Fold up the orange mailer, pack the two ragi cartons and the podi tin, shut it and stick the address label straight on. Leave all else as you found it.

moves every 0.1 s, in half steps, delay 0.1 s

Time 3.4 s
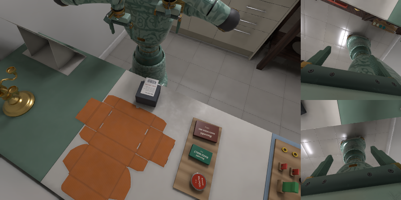C562 R463651439500600500407500536110e392605454 L524637433499600500407499536110e588605408

hold
B501502500
B503506499
L502500500 B507511497
R502500500 B511517495
B514523494
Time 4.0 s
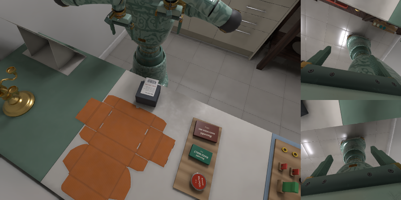C562 R466651434500600500407500537110e395605451 L527637428499600500407499537110e590605403

B517528493
B519533492
B522536492
B524539491
B525542490
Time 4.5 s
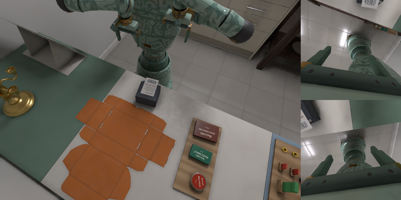C562 R475651420500600500408500539110e405605438 L536637412499600500408499539110e599605384

B526544489
B527545489
B527544489
B527544489
B526542490
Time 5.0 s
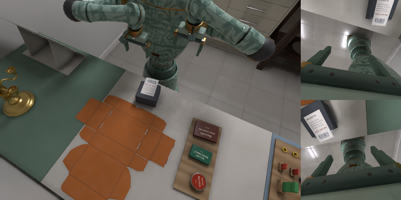C562 R488651399500600500410500543110e419605420 L548637389499600500410499543110e610605359

B524540490
B522537491
B520534492
B518529493
B515524494
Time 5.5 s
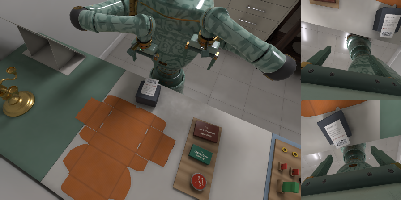C562 R498651382500600500411500546110e429605405 L558637370499600500411499546110e619605338

B511519495
B507513497
B504507499
hold
hold
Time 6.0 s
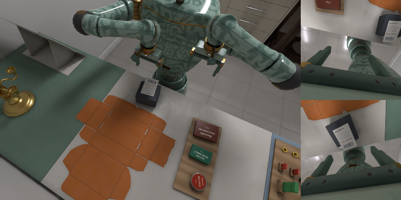C562 R501651376500600500412500547110e432605400 L561637364499600500411499546110e621605331

L499498503
hold
hold
hold
hold
hold
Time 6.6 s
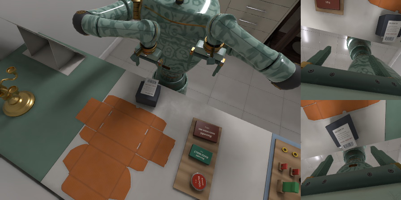C562 R500651377500600500412500547110e432605400 L560637364499600500411499546110e621605331

R503500503503504497500
R509502508506508492500e495502504
R514502510506514487500e492494509
R519502513510518484500e490496509
R524500517515524481500e489502510
R530498520519530475500e485504513
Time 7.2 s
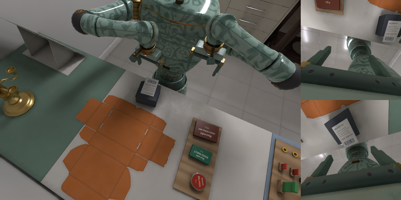C562 R504652379512599507419506559110e430605402 L560637364499600500411499546110e621605331

R536494520522538470500e484504516
R542488520529544465500e481502519
R548478518535550464500e480498521
R552466513540560460500e478502524
R554454504547566457500e478506524
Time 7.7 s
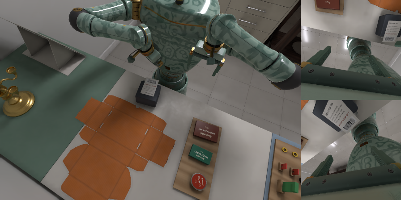C562 R514649384543588519448507585110e426605407 L560637364499600500411499546110e621605331

R554442491556574452500e477508526
R548432474562580453500e472504532
R538422454570584450500e476504531
R522416432578588448500e475506533
R500418410585590443500e474508536
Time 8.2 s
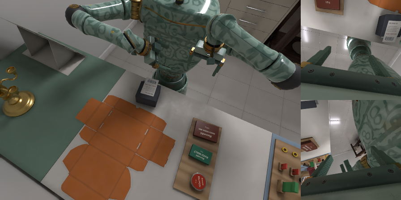C562 R526632377586550511510463592110e420606414 L560637364499600500411499546110e621605331

R476424392590592441500e478506535
R447436376594592438500e476506537
R420452368597594435500
R393476371596592431500
R371502380593590430500
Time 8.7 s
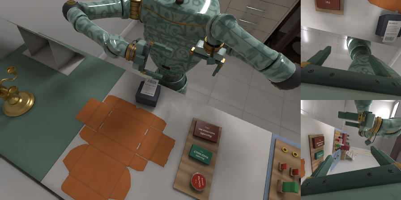C562 R514616347590511457518402512110e414607423 L560637364499600500411499546110e621605331

R350530393592590428500
R340550415586590428500
R336570440582588429500
R340586467575584434500
R346594493570584437500
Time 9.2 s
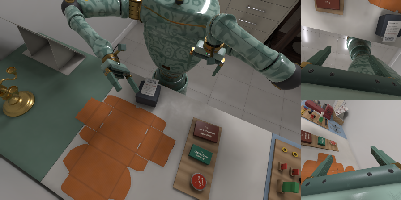C562 R474627324543521412440434455110e409609433 L560637364499600500411499546110e621605331

R361598518563580442500
R379596535557574448500
R396592548550568454500
R413582555545562462500
R430570558540554468500
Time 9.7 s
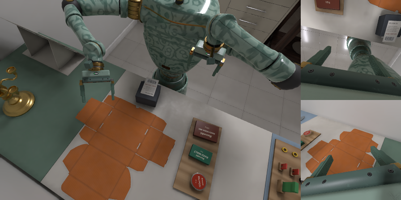C562 R442652331502556418401491492110e407612440 L560637364499600500411499546110e621605331

R444558556534548474500
R458548551529540480500
R470538543522530484500
R479526534515522489500
R490516520510514493500
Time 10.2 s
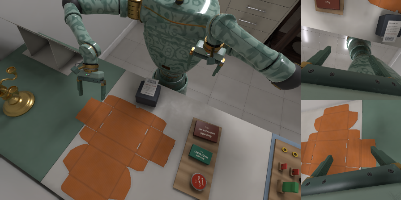C562 R429665343489577437404510528110e406612444 L560637364499600500411499546110e621605331

R497506509
R499500503
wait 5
R503498501
hold
hold
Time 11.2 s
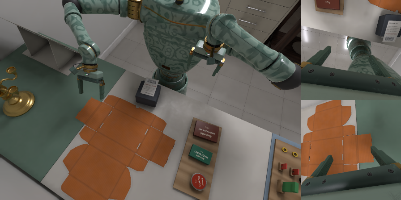C562 R429667345488579440406511532110e406612444 L560637364499600500411499546110e621605331

R500498500
hold
L497500503503496501500
L494502508507492502500e504504499
L491504511514486504500e508504504
L486504515519480507500e516506505
L481504521525474507500e514506506
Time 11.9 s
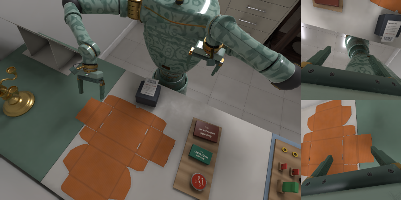C562 R429667345488579440406511532110e406612444 L558637366496600509407493537110e622606332

L475504527532466507500e514512504
L467500529538458509500e516518505
L462494533545450509500e522514510
L457486535552444506500e525512511
L447476532562436503500e522518510
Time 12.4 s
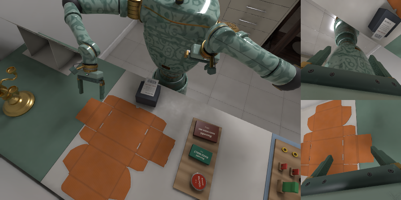C562 R429667345488579440406511532110e406612444 L551637373482592536402481499110e627609333

L438464524571428500500e529520512
L432454511581420497500e530522515
L427444494588414493500e535520518
L425438470598412490500e534518521
L425434438607410486500e532520521
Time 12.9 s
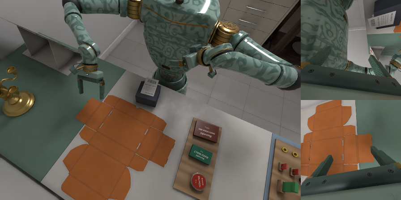C562 R429667345488579440406511532110e406612444 L533626375447555564428511431110e634614337

L429438405615408484500e535522522
L441450374620410482500e535522522
L457470346625410485500e531518524
L476492323627410489500
L502518310625412491500
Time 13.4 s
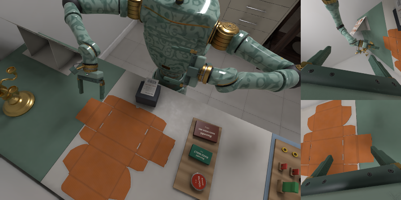C562 R429667345488579440406511532110e406612444 L519614344406506533491590456110e641619343

L528544308623414496500
L554568315618416502500
L576588331611418506500
L594604348602420509500
L606610373591422508500
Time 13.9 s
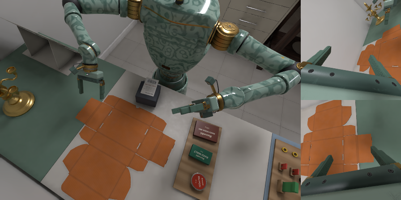C562 R429667345488579440406511532110e406612444 L531630297408507463484582554110e648622349

L611610401579426510500e519504521
L611604426568432510500e516498518
L605594447557440509500
L593582464546448506500
L577568479537456505500
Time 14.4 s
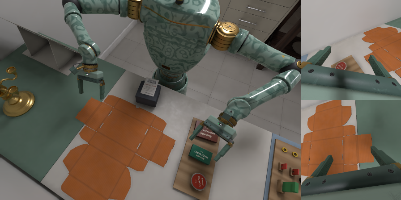C562 R429667345488579440406511532110e406612444 L559657276440536429438535570110e652623354

L559550487527466504500
L540534493518478503500
L520516498508488499500
hold
hold
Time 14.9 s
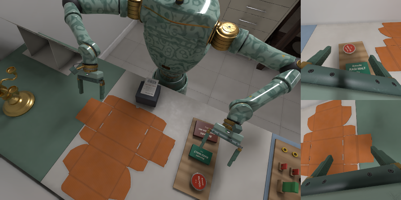C562 R429667345488579440406511532110e406612444 L571667273455547424422522559110e653623355

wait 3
L501498502
hold
hold
R504506513514504498469 L483502518515496495479
R508512525527506493460 L467508534528492489460
R509514529533506491460 L457510543535492485463
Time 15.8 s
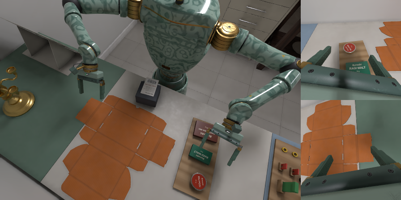C562 R429668348489584447407509535081e407610442 L567668277459556428421519559074e651623352

R508518531535506491460 L458510545535492485473
R510516530535506491460 L458510545535492485500e456484453
R510514530533506491460 L458510545535492485480e449480451
R509514529533506491500 L457510543535492485500e447478452
R507516529533506491500 L459512543535490485481
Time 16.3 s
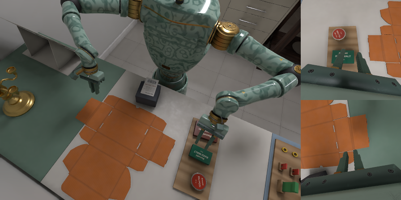C562 R431672355493596473409506542000e409606435 L557670287472578445419511558027e639619340

R509516529535506491500 L461510542535490485500
R510514530533504491500e515486468 L460508545534492487494
R509514529523502495500 L460510545534492487500
R508512525513502496500 L460510545535490485500
R506508517506502498500 L457510543535490485500
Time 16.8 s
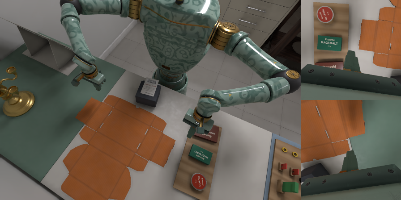C562 R434676362499600498411500546000e412604430 L546673298486594470415504553000e621613330

L457508543536492486500
L460510545534492487500
L460510545531492486500
L460510540520494491500
L465508536508498498500
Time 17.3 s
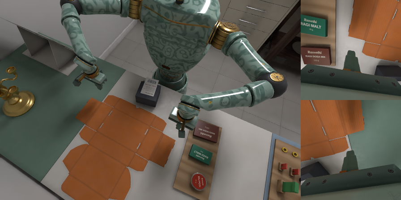C562 R434677363500600500412500547000e412604430 L534676309500600499412500547000e603610325

L481504525
hold
hold
hold
L500500500
R500500500
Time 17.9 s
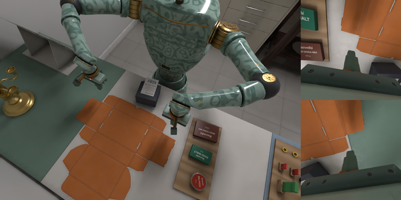C562 R434677363500600500412500547000e412604430 L531677313500600500411500547000e601610325

R500512500e495520497 L500512500e499514496
R500530500502500499500e489546497 L500530500e499534492
R498546501e484564497 L499546498502500499500e500548487
R499552498e484566497 L499550498e500552485
R501548502e484562497 L501546502e501550485
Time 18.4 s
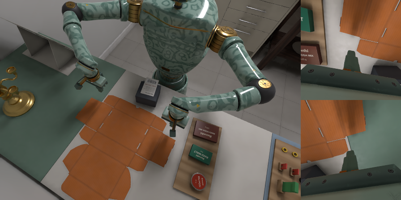C562 R434686363500600501412500547000e409616429 L530686312500600501411499547000e601619322

R501540502e485558499 L501540502e504546486
R501532502e485554500 L503534501e504542486
R501518502498500501500e486544502 L503518501498500501500e505530488
R503502501e492522502
L501496502
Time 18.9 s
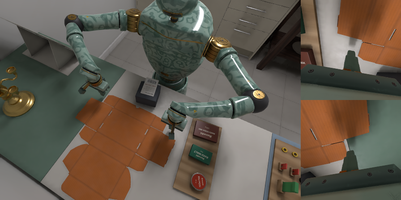C562 R434693363500600500412500547000e405628429 L531693313500600500411500547000e602628319

hold
hold
hold
R496518501 L490518501
R494534500 L480534504
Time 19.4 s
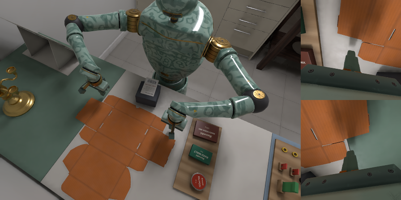C562 R434695363500600500412500547000e405628429 L529695313500600500411500547000e601628319

R496538499 L482538504499500498500
R499528498 L490528503
R504518501 L499520503
R503512501 L501514502
R500508500 L500508500
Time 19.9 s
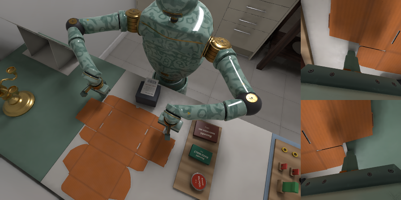C562 R434700363500600500412500547000e405632428 L527701313500600500411500546000e598632318

R500506500
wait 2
R502504499 L497506503
R505504496 L493504504
R511504494 L488504508
R514504491 L484504509
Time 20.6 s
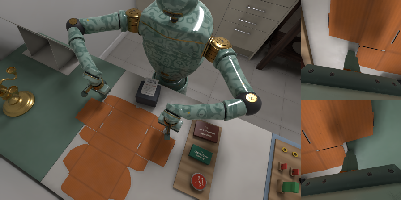C562 R434700362499600500412499547000e406632427 L526701314501600500411501546000e597632318

hold
R507502496 L495502504
R505496496 L494496502
R505488496 L495488504
R509472495 L491472505
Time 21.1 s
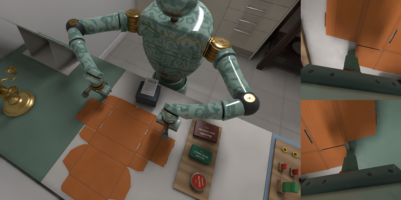C562 R435700361499600501412499547000e406631426 L525700314501600500411501546000e596631318

R513458496 L489458510
R522452491 L479452513
R535454485 L477456514
R564474469 L499482503504500507500
R588502455 L525516488506500511500
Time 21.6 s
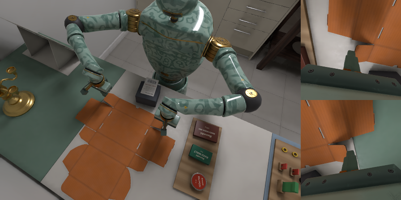C562 R440689359498600500412498547000e409624422 L523690315501600500411501546000e595625319

R601538448 L525550488508500512500
R580552455 L510558493506500511500
R548548478 L492534509506500513500
R521536493 L485504513507500517500
R508520498 L484482509511500520500
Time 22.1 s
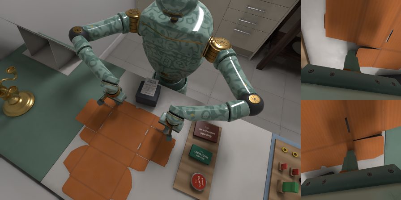C562 R457700350500600500412500547000e416629407 L525700314489599506412488546000e602634319

L482468510512500524500
L475464514512500525500
L468464519514500525500
L455470525509500516500
L448478527
